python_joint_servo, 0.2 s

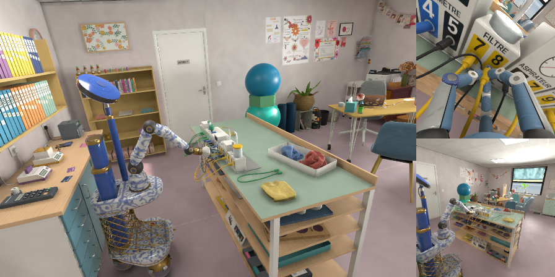R joints 14 22 7 115 -36 -29 110, 691 -10 907, 91 18 -37, 22 -97 5, 12, tips 0 -14 145, 12 6 145, -12 8 146. Torso joints 353. Base. Camera 295 -1567 1660, 19 91 -36, 97 -24 -8
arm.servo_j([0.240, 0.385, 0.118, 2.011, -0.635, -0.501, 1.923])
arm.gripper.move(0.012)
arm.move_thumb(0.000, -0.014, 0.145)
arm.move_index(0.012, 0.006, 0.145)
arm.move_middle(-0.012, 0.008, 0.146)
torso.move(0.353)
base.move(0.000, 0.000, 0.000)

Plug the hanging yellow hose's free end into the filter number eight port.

arm.servo_j([0.118, 0.385, 0.025, 1.995, -0.491, -0.451, 1.692])
arm.move_thumb(0.000, 0.008, 0.132)
arm.move_index(-0.016, -0.009, 0.125)
arm.move_middle(0.016, -0.009, 0.124)
